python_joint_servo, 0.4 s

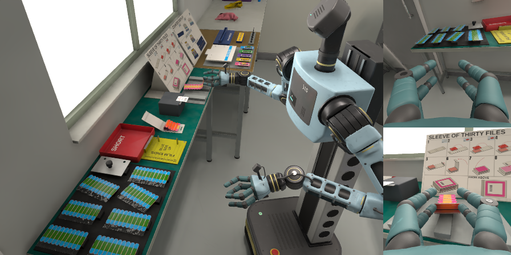R joints -23 16 57 93 114 -42 5, 374 -626 877, 98 -19 -1, -19 -98 0, 36, tips 19 -26 131, 19 26 131, -19 30 132, -19 -30 132. L joints -39 47 -9 143 -35 -39 148, 422 230 876, 95 -7 -30, -13 -98 -18, 40, tips 19 28 131, 19 -28 131, -19 -28 131, -19 28 131. Torso joints 647. Base. Camera 606 886 1675, -7 -80 -60, -99 12 -3
right.servo_j([-0.407, 0.275, 0.998, 1.624, 1.994, -0.725, 0.079])
right.gripper.move(0.036)
right.move_thumb(0.019, -0.026, 0.131)
right.move_index(0.019, 0.026, 0.131)
right.move_middle(-0.019, 0.030, 0.132)
right.move_ring(-0.019, -0.030, 0.132)
left.servo_j([-0.682, 0.826, -0.160, 2.495, -0.611, -0.688, 2.582])
left.gripper.move(0.040)
left.move_thumb(0.019, 0.028, 0.131)
left.move_index(0.019, -0.028, 0.131)
left.move_middle(-0.019, -0.028, 0.131)
left.move_ring(-0.019, 0.028, 0.131)
torso.move(0.647)
base.move(0.000, 0.000, 0.000)

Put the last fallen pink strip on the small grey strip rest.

right.servo_j([-0.325, 0.184, 1.067, 1.515, 2.102, -0.874, -0.137])
right.move_middle(-0.019, -0.011, 0.114)
right.move_ring(-0.019, 0.011, 0.114)
left.servo_j([-0.683, 0.825, -0.160, 2.494, -0.613, -0.687, 2.583])
left.move_thumb(0.019, 0.029, 0.131)
